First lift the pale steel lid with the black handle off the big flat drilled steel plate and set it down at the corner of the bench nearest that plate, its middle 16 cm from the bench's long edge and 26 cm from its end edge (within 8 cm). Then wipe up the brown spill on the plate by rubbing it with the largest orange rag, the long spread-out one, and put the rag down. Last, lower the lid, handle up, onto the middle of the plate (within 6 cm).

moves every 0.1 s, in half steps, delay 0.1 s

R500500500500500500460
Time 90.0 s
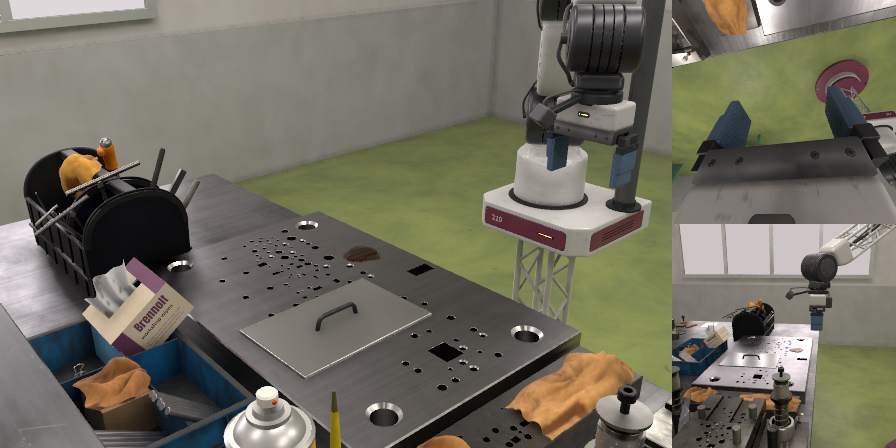C523 R592587493500600500437500578094e627469630

R489504499500500500460
R472508499500500500460
R449516499500500500460
R431522496500500500468
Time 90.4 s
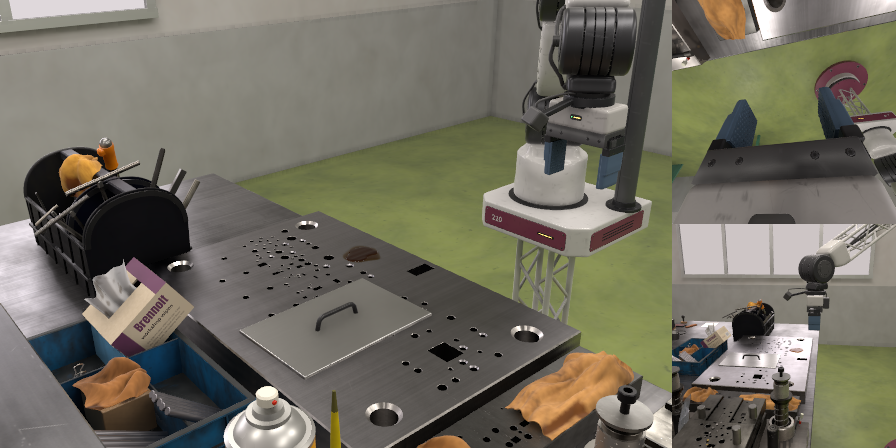C523 R586589493500600500437500578063e624470628

R418528497
R408532498
R404532497
R403532495
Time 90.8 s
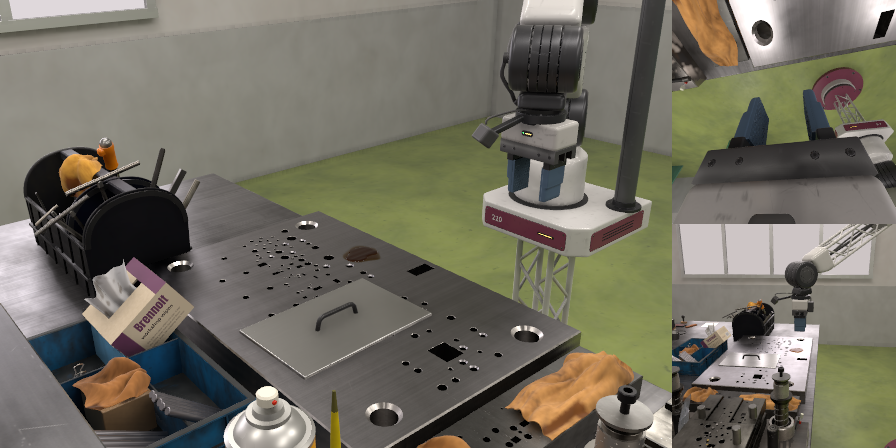C523 R570595492500600500437500578045e618473624

R403532495
R403530495
R401532496
R403530495
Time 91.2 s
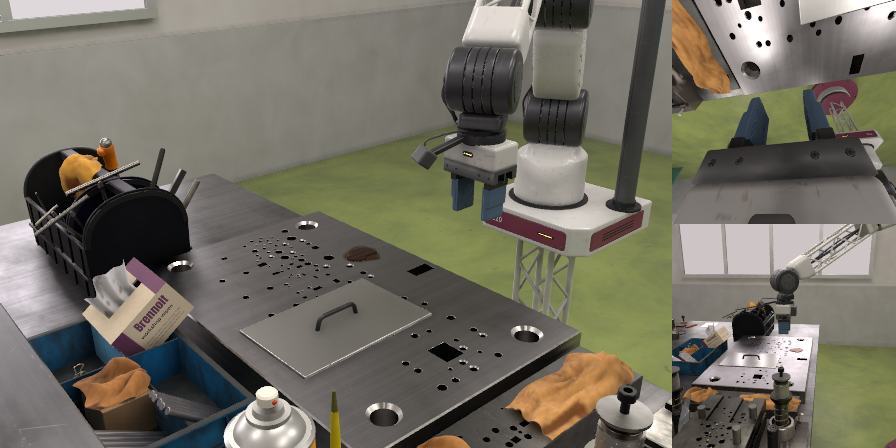C523 R547602491500600500437500578045e605480617

R404534497
R403534495
R406538497
R408540496
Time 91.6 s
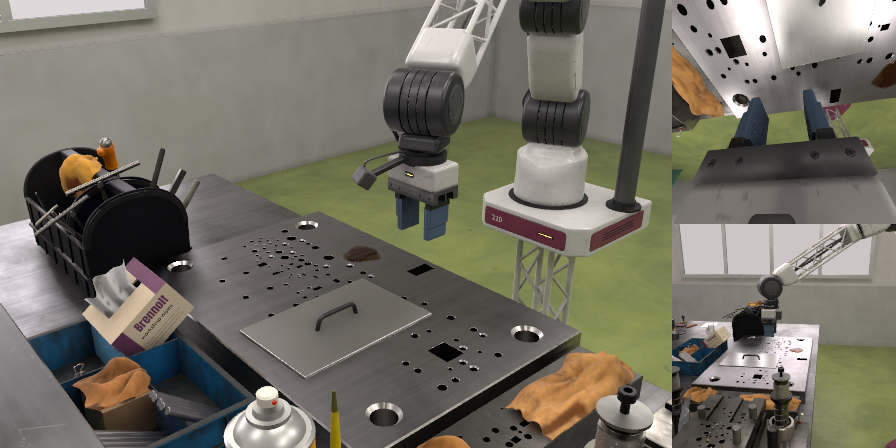C523 R529608490500600500437500578045e597486613

R408546498
R412550497
R422550495
R437548496
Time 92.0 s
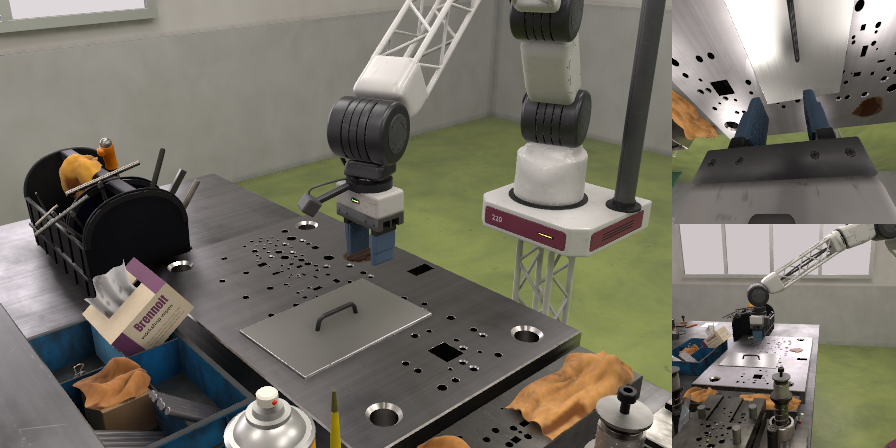C523 R508620490500600500437500578045e583497606

R455540499
R472530499
R485516499
hold
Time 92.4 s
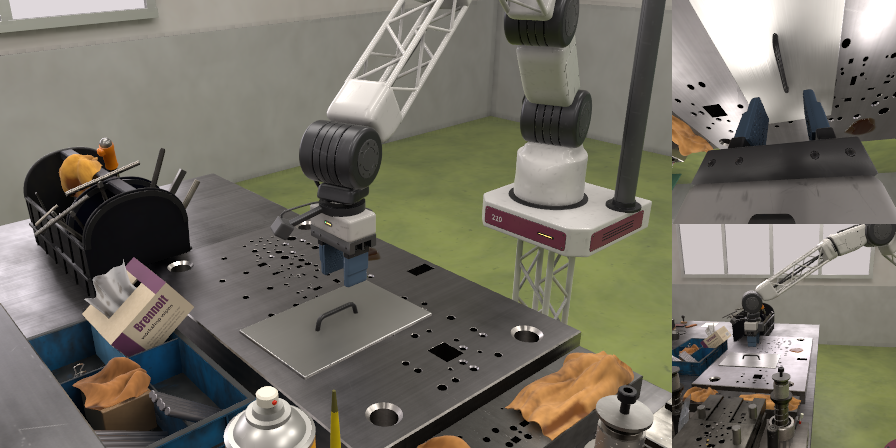C523 R501626490500600500437500578045e578502604

hold
R500502500
R495514498
R492528494
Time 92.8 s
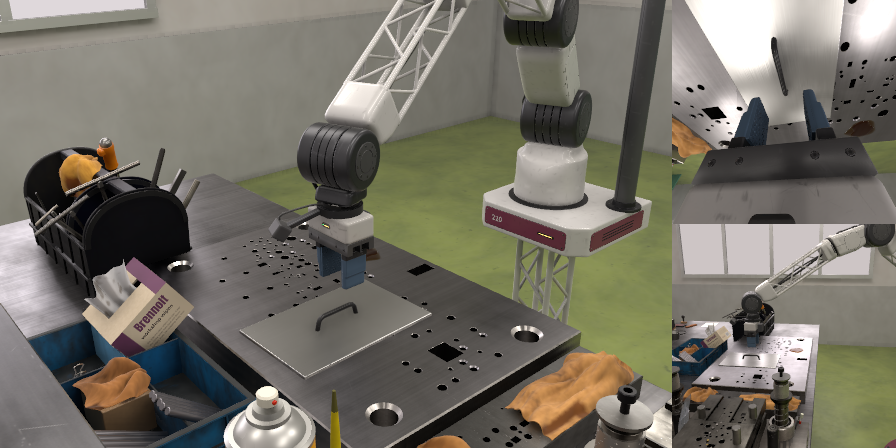C523 R500627489500600500437500578045e577503603

R491544493
R491552493
R492552494
R495544498
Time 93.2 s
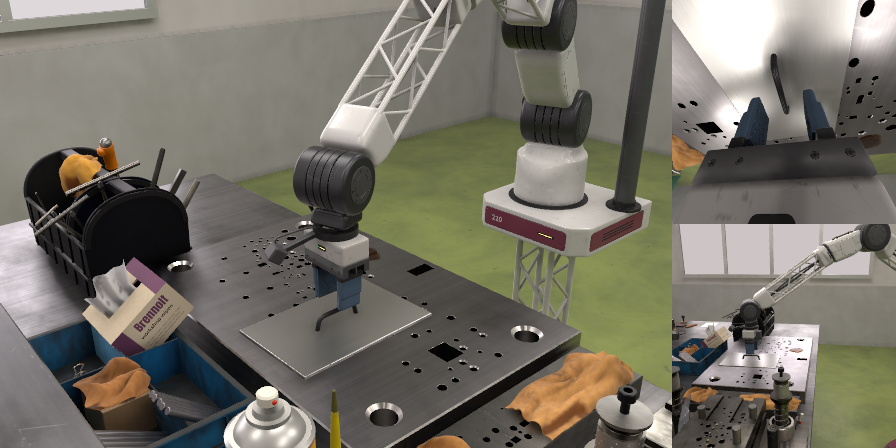C523 R498636488500600500437500578045e575507600

R499534498
R500520500
R500510500
hold
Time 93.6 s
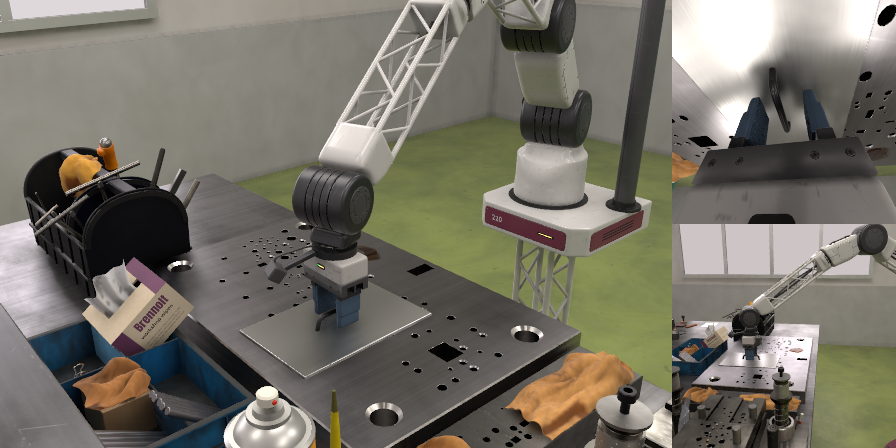C523 R498643488500600500437500578045e573511598

hold
hold
R500500500500500500460
R500500500500500500460
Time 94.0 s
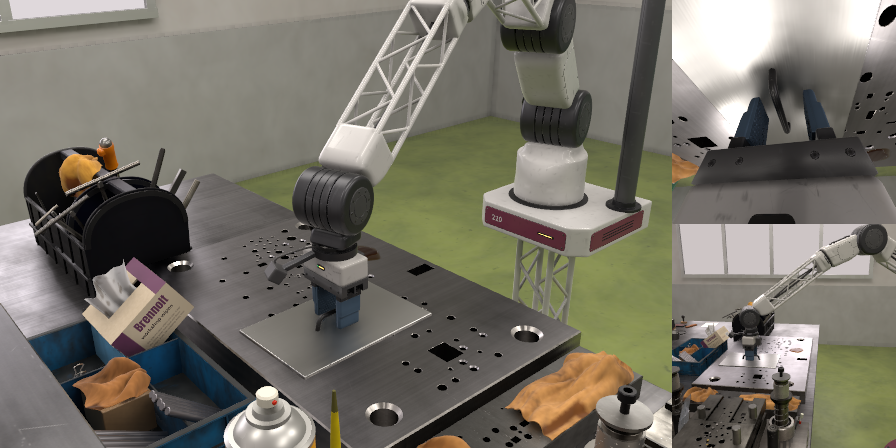C523 R498643488500600500437500578045e573511598

R500500500500500500460
hold
hold
R500500500500500500470
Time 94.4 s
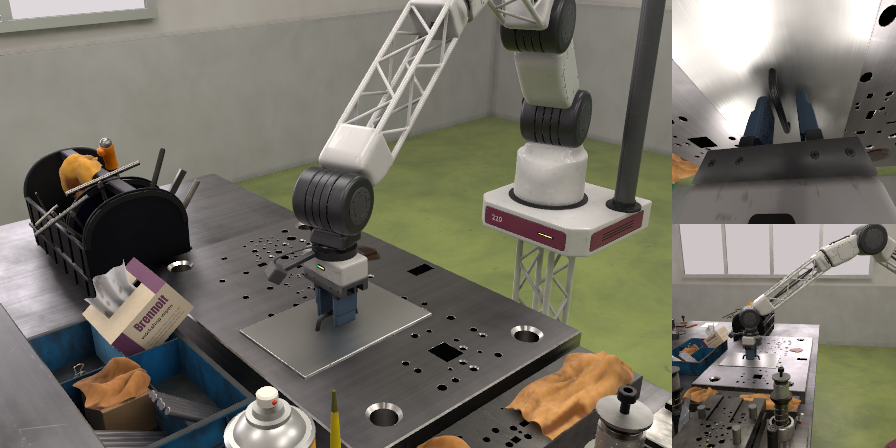C523 R498643488500600500437500578022e573511598

hold
hold
R501492502
R499478503
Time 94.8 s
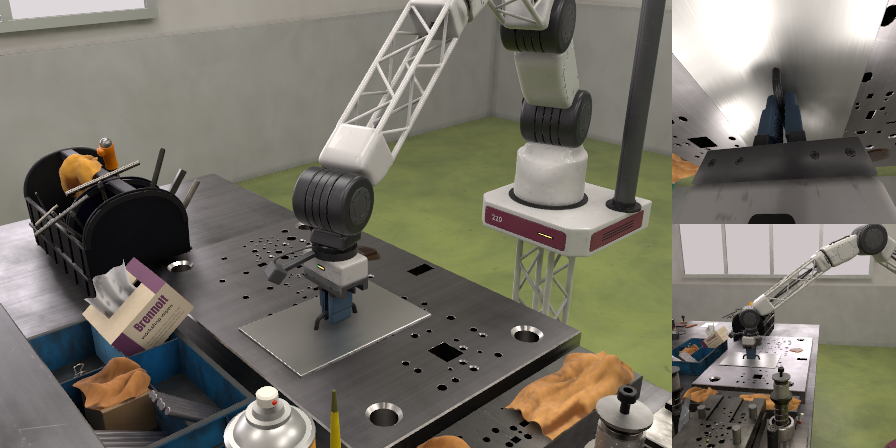C523 R498643488500600500437500578007e573510598

R498462513
R496452531
R492456558
R487474585
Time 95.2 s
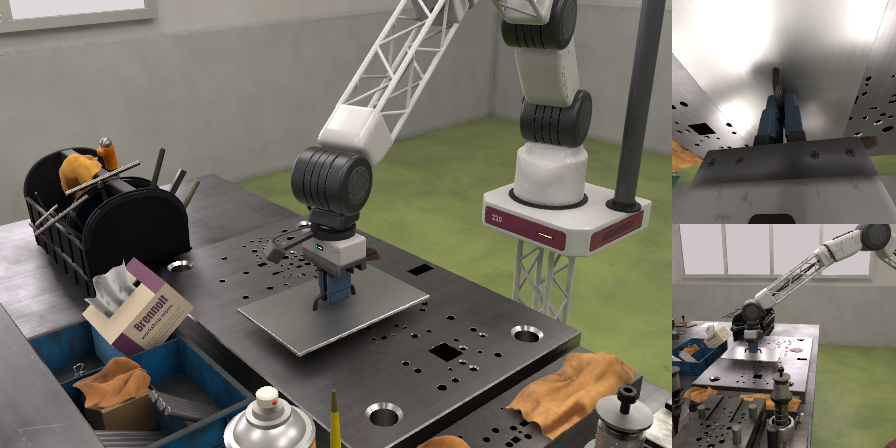C523 R497634495500600500437500578007e575504604

R486490600
R484496607
R486496606
R485498609
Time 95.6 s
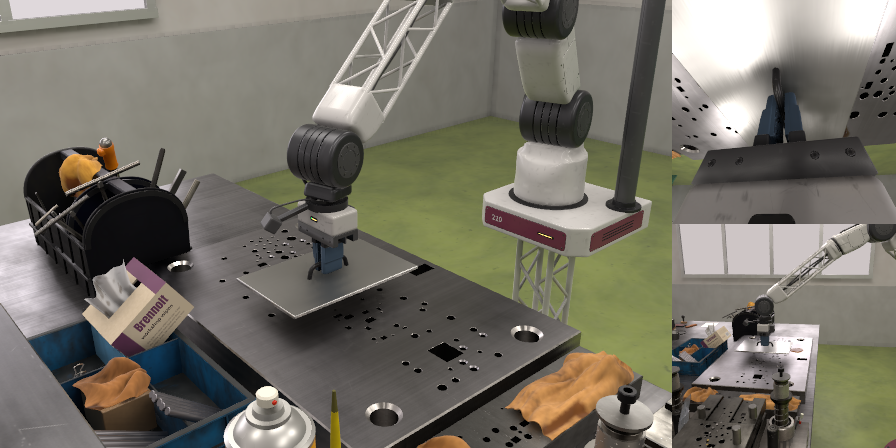C523 R494633517500600500437500578007e576494617

R484500607
R482498606
R479500605
R473498605
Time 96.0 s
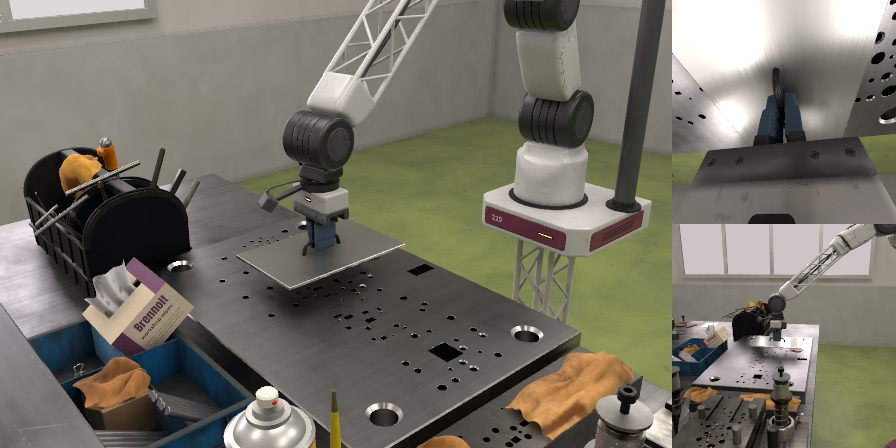C523 R491633537500600500437500578007e576489627

R466498603
R461498600
R456500598
R451500595
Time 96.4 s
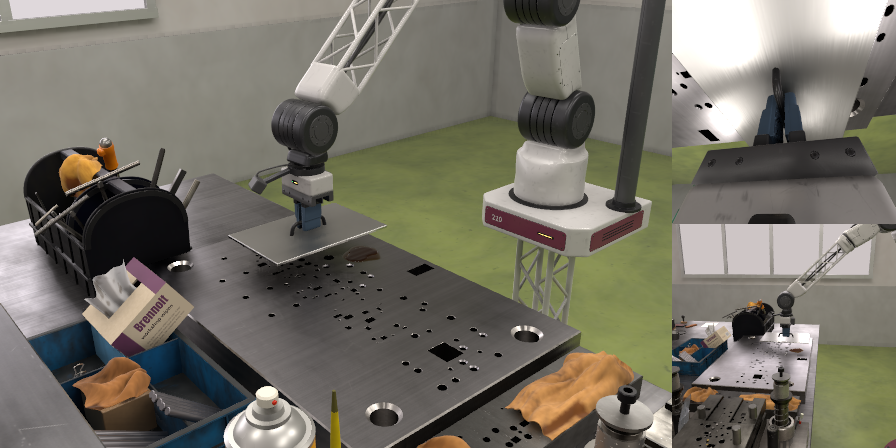C523 R482633562500600500437500578007e574484641

R445500593
R440498589
R435498586
R432500585
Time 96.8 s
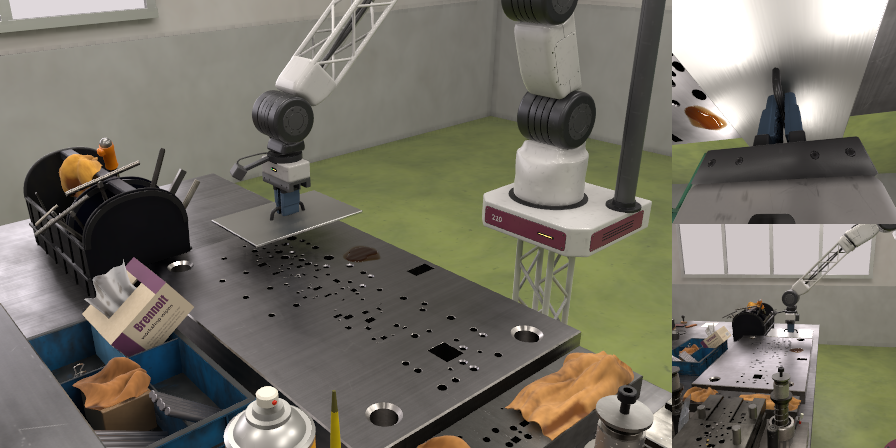C523 R472633579500600500437500578007e570483648

R432500585
R431500583e464500531
R431498583
R431500583
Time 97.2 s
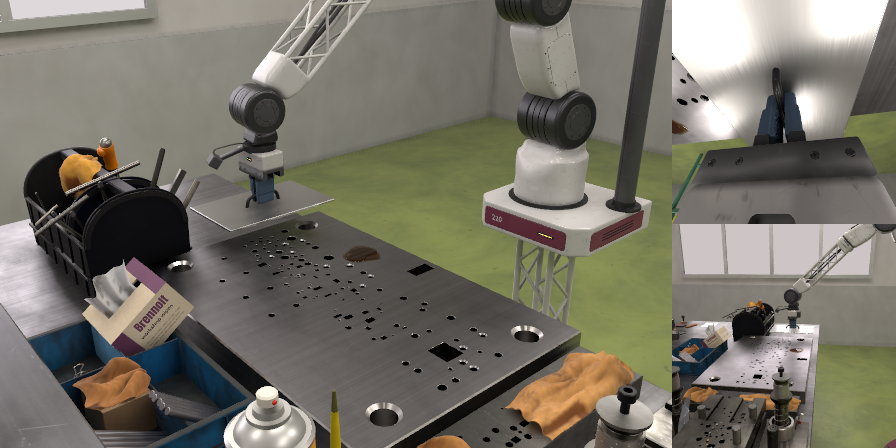C523 R457633597500600500437500578007e563483655

R432500585
R431500583
R431500583
R432502585
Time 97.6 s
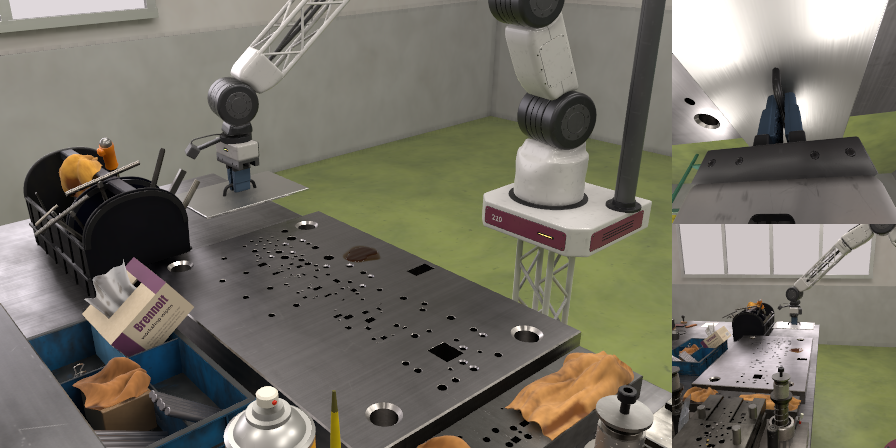C523 R440633617500600500437500578007e553486664

R432500585
R431500583
R435512580
R438530577
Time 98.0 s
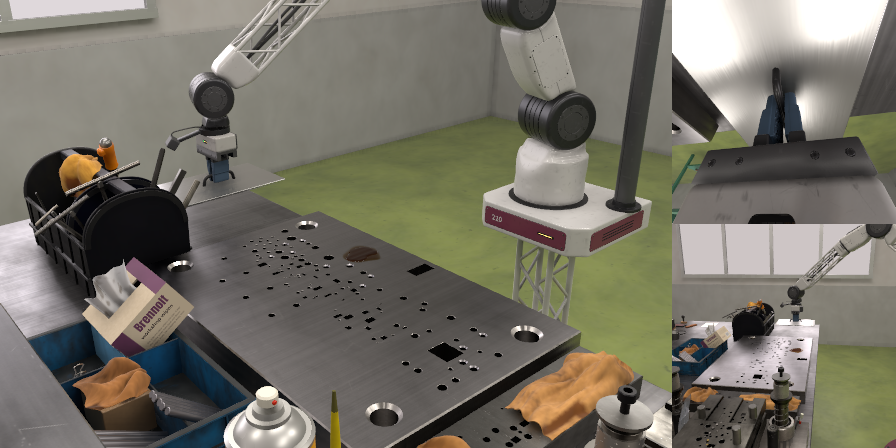C523 R428634633500600500437500578007e547489670

R448552563
R466574543
R483580523
R493570509
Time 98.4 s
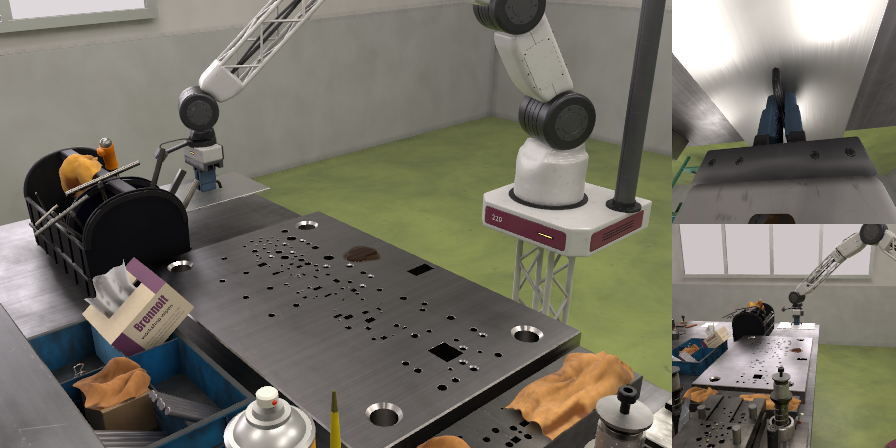C523 R418649645500600500437500578007e535499675

R498550501
R500532500
R500514500
hold
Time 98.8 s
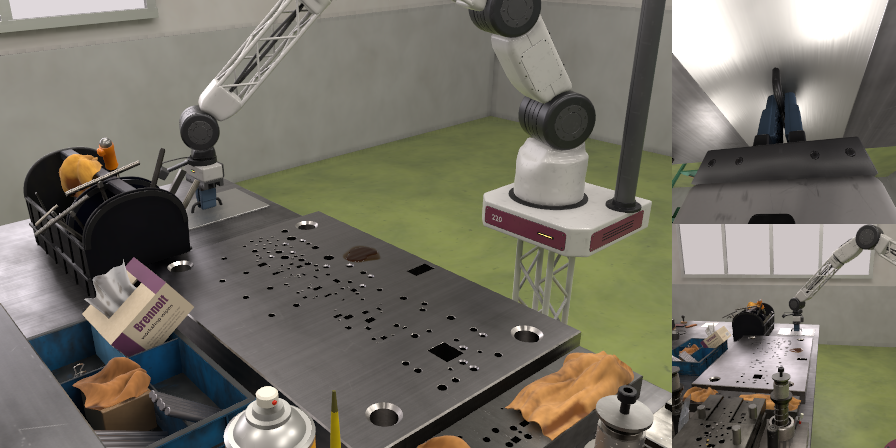C523 R417656646500600500437500578007e531503674

hold
hold
R502502499500500500538
hold
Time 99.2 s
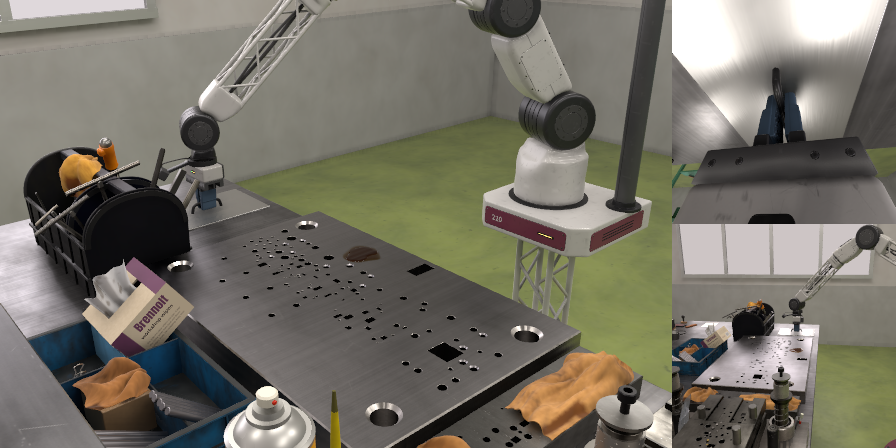C523 R418656646500600500437500578007e531503674

R500502500
hold
hold
hold
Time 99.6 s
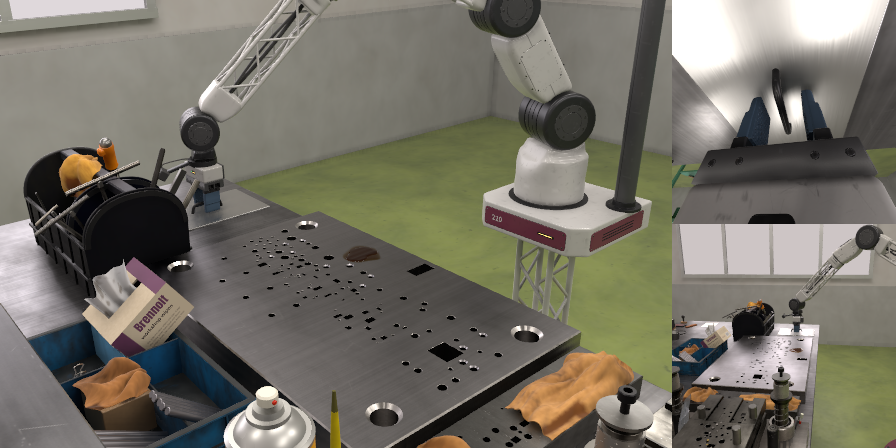C523 R418657646500600500437500578045e531503674

R500496500500500500507
R500478500
R502454499
R504428494
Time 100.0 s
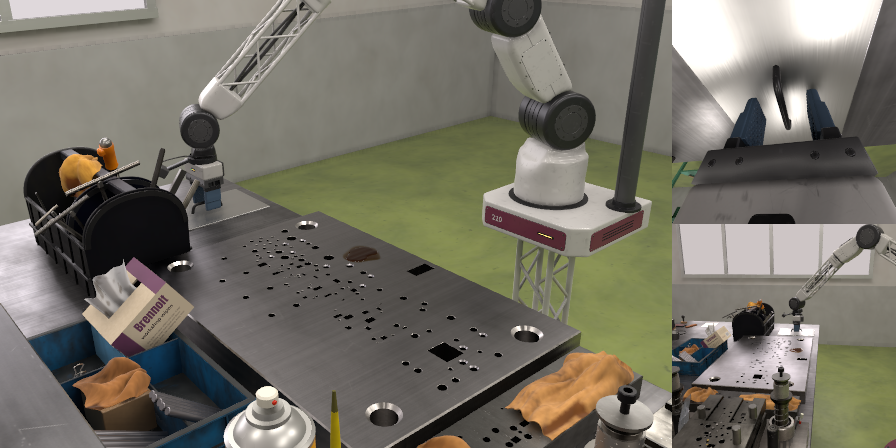C523 R418654646500600500437500578052e532502674

R509410489
R526406470
R544414449
R561440426
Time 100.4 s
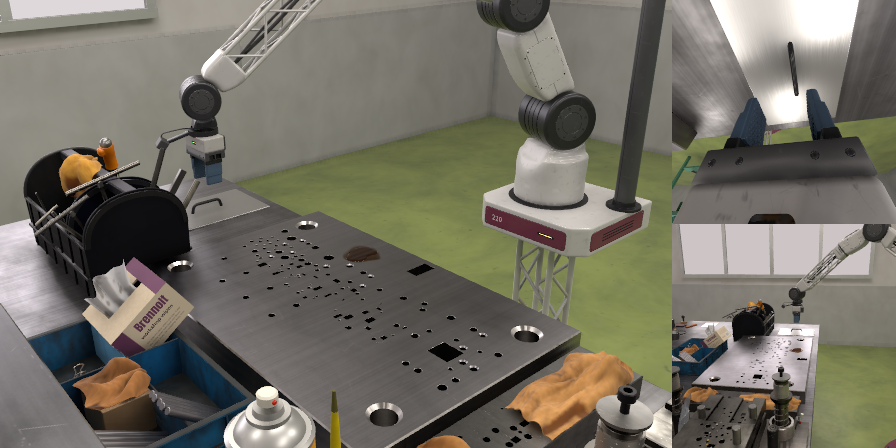C523 R423633639500600500437500578052e544490674

R572466414
R576486408
R578496407
R578498407
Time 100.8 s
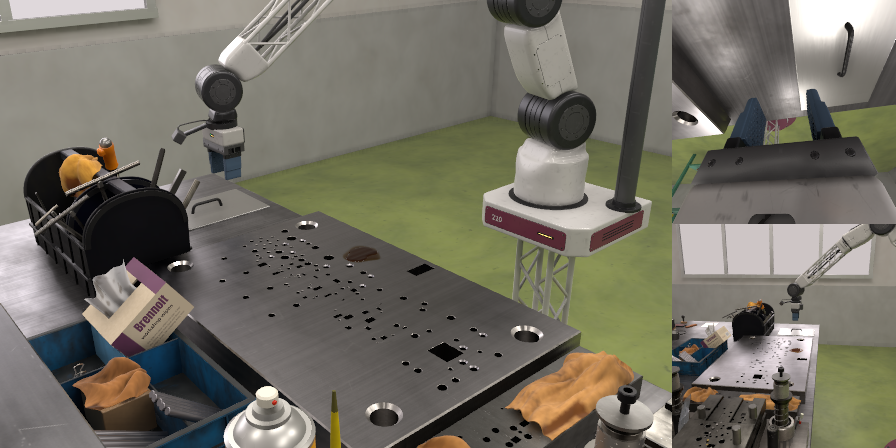C523 R437628623500600500437500578052e553485669

R578498407
R578496407
R578498407
R578498407
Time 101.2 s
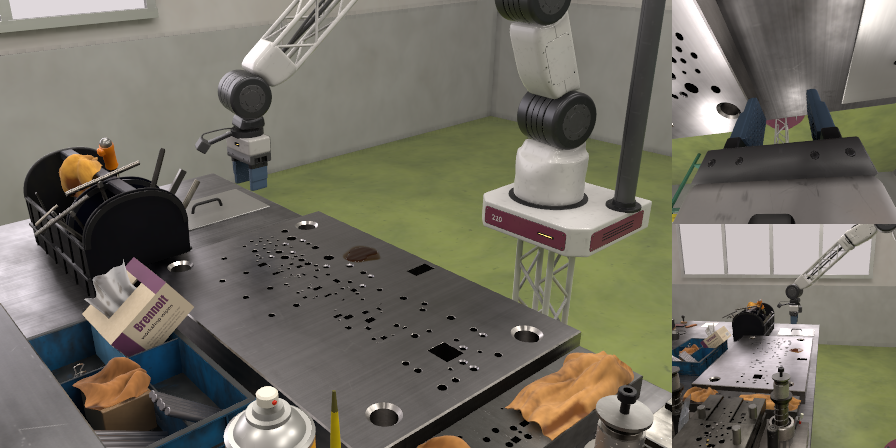C523 R453628603500600500437499578052e562482661

R578498407
R578498407
R578500407
R578498407
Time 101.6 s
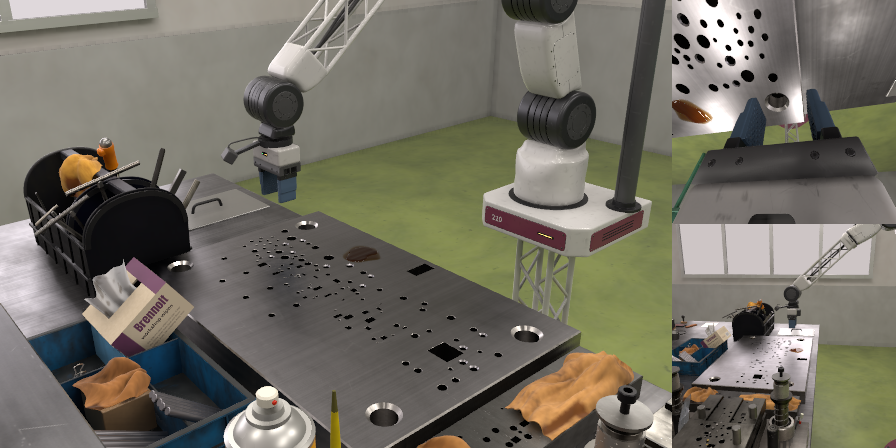C523 R470628583500600500437499578052e570480653

R578498407
R578496407
R578498407
R578498407e530496458
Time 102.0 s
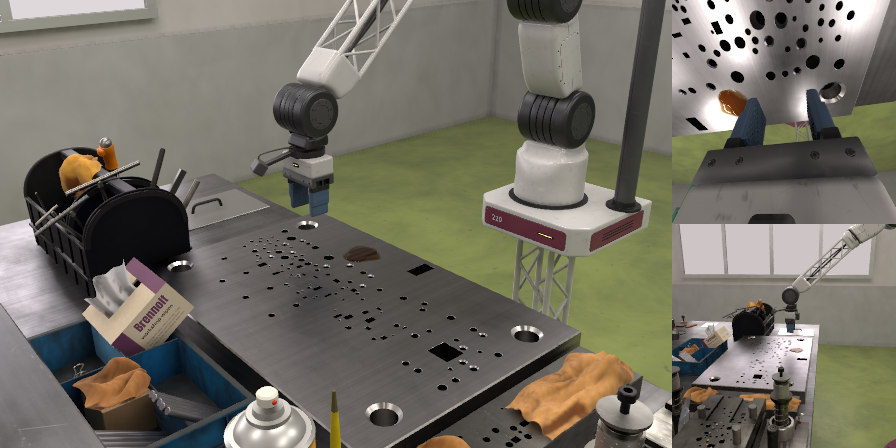C523 R487627563500600500437499578052e578480645

R578498407
R578498407
R578498407
R578498407
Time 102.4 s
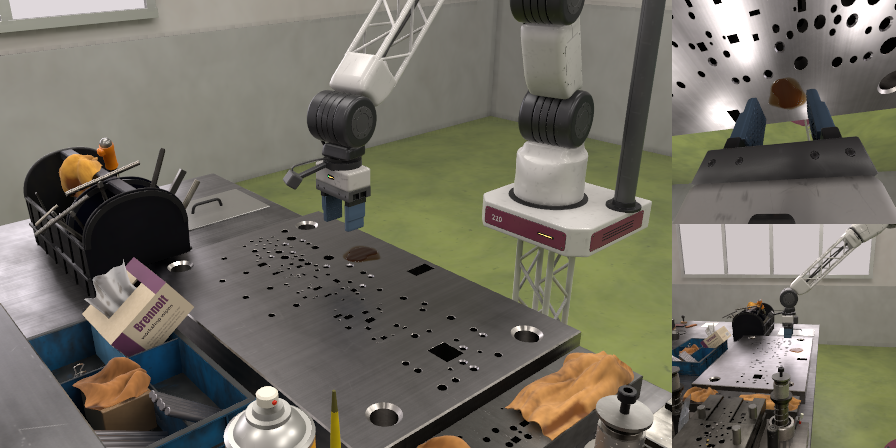C523 R506627540500600500437499578052e586480634

R578498407
R578500407
R578498407
R579498409
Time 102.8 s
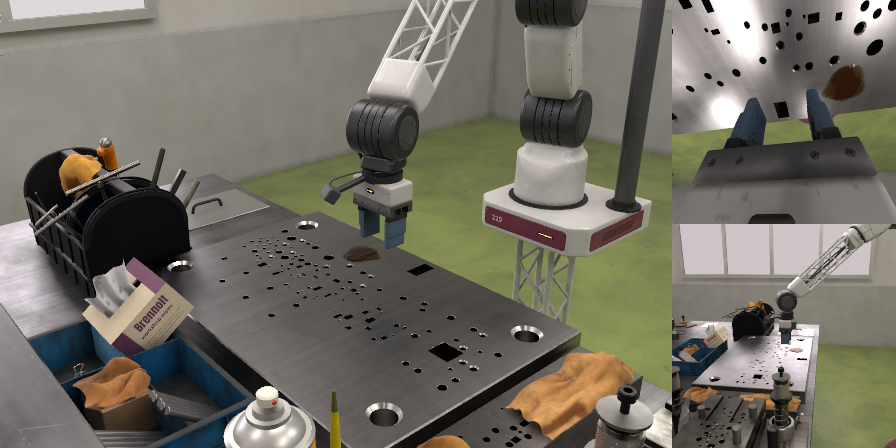C523 R522626520500600501437499578052e592483624

R578498407
R578498407
R578500407
R578498407
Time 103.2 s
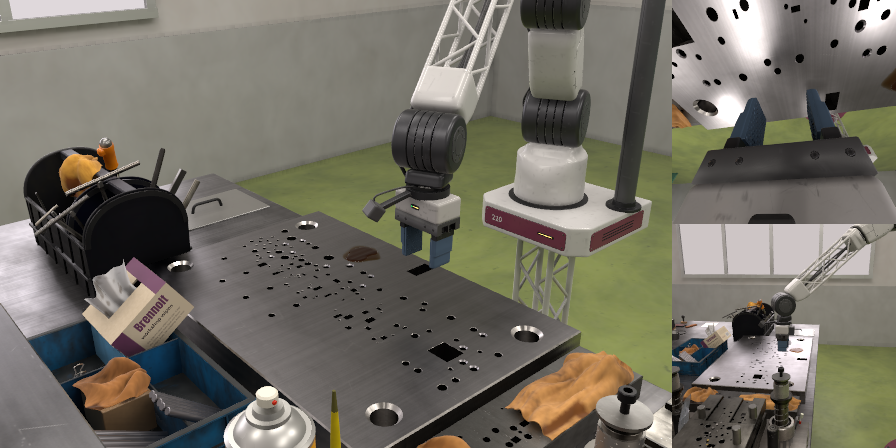C523 R537626503500600501437499578052e597485617

R578498407
R578498407
R578496407
R578500407
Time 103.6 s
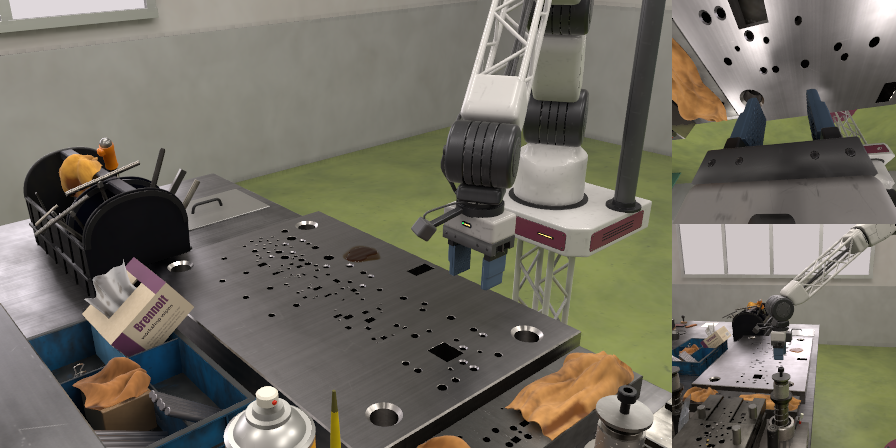C523 R556625480500600500437499578052e605492603

R578498407
R578500407
R576500408
R566506422
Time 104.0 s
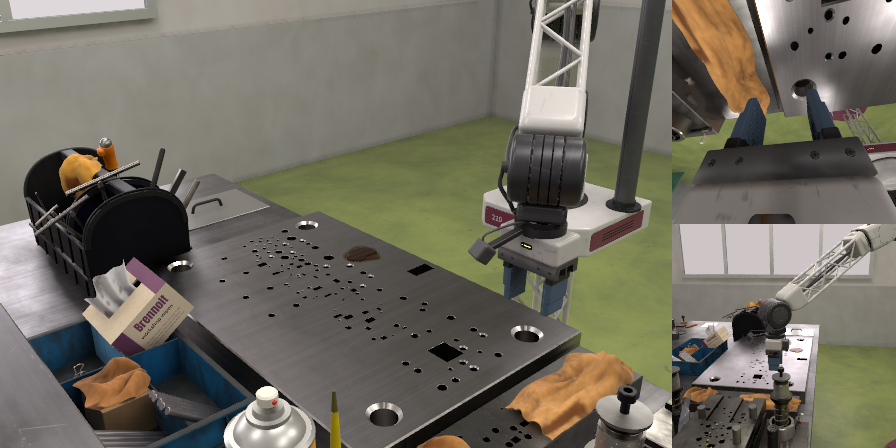C523 R572625460500600501437499578052e612499591

R552508437
R536508456
R524506471
R510504486
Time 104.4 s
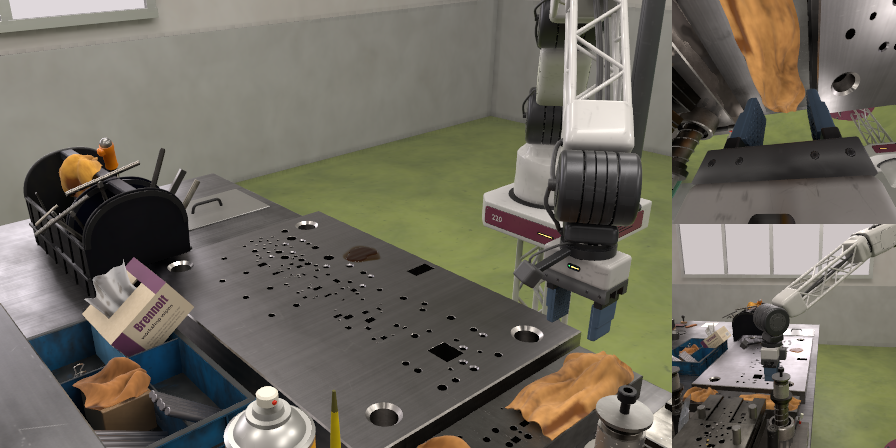C523 R581627450500600500437500578052e615504584

hold
R500498500
hold
R500504500
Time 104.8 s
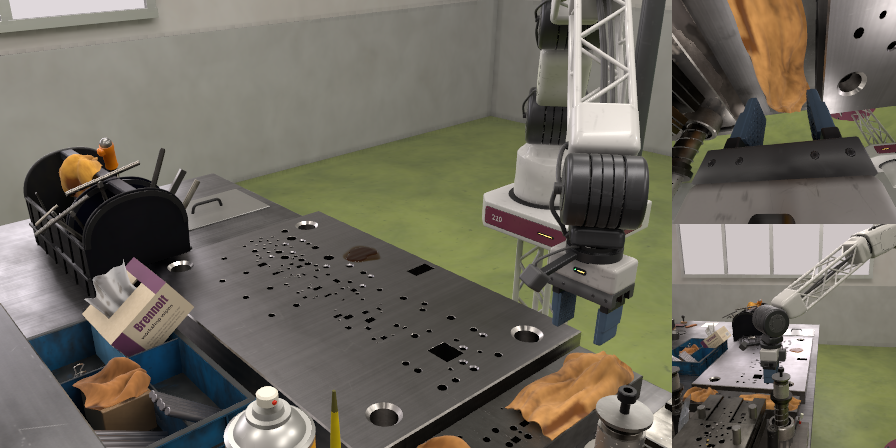C523 R582627449500600500437500578052e615505584

R499520496
R495540491
R494564489
R495576491
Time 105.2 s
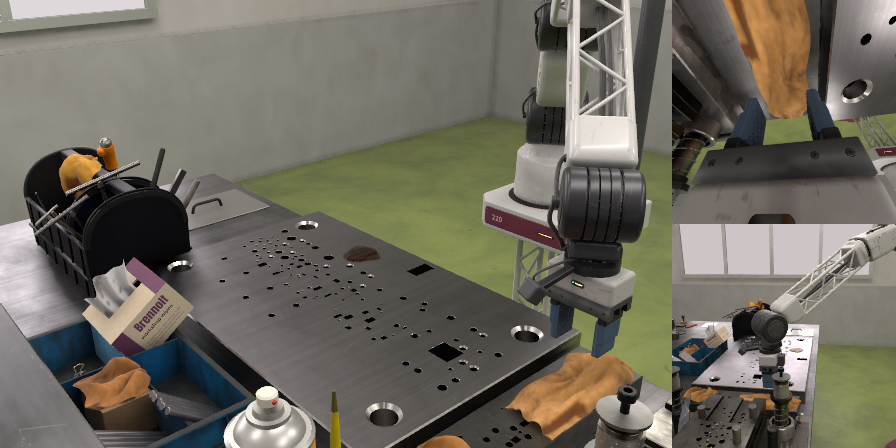C523 R581633448500600500437500578052e615507582

R498576494
R499560498
R500544500
R500526500
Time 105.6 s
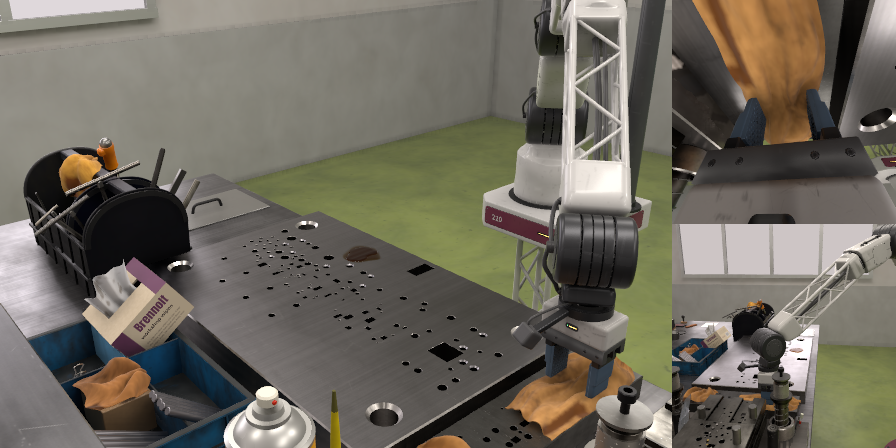C523 R580648447500600500437500578052e613515576

R500510500
hold
R500506500
hold
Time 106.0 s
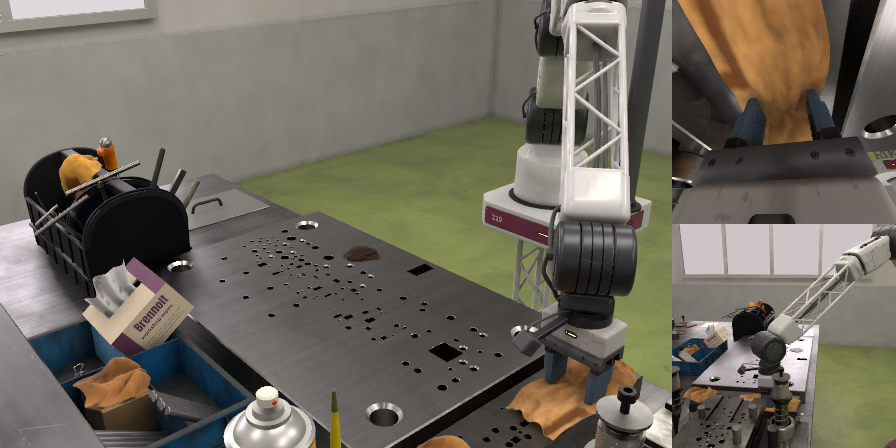C523 R580649447500600500437500578052e613516576

R500506500500500500490
R500506500500500500490
R501506502500500500490
hold
